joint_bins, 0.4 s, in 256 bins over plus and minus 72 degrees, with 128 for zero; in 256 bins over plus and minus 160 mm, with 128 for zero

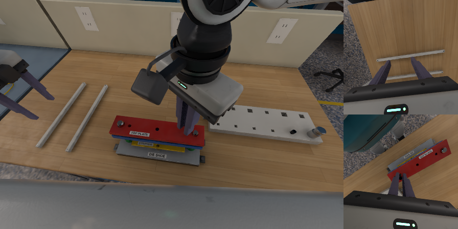R joints 113 19 -89 119 113 -87 -35, 296 -25 166, 0 0 -100, 72 70 0, 12. L joints 119 81 -117 102 -85 91 -76, 400 461 88, 0 0 -100, 99 -10 0, 73. Torso joints 342. Camera 141 3 448, 56 2 -83, 4 -100 0

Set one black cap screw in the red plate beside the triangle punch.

126 128 126 129 125 130 129 0 128 128 128 128 128 128 128 145 128
